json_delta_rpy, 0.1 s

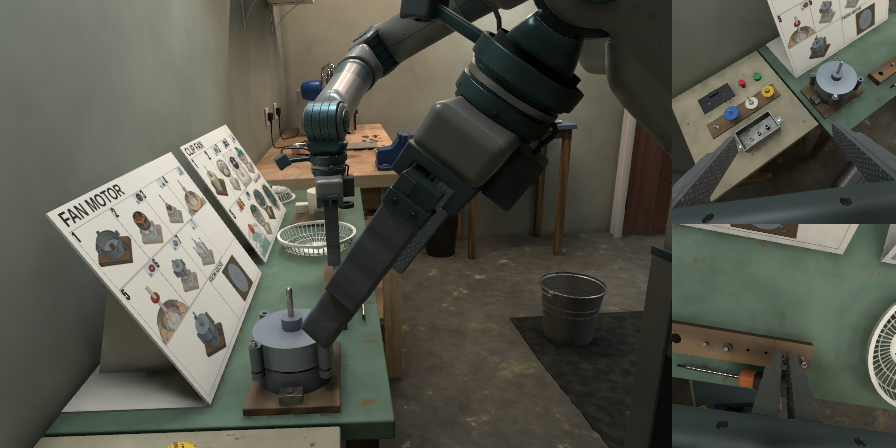R 461 -309 54, 0 0 -100, -18 -98 0, 8. L 520 216 235, 45 -36 -82, -63 -78 0, 128. Base. Camera 603 570 403, -16 -94 -30, -98 18 -5

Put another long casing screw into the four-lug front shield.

{"right": {"position": {"x": 0.3, "y": 0.0, "z": 9.5}, "grip": 0.00}}
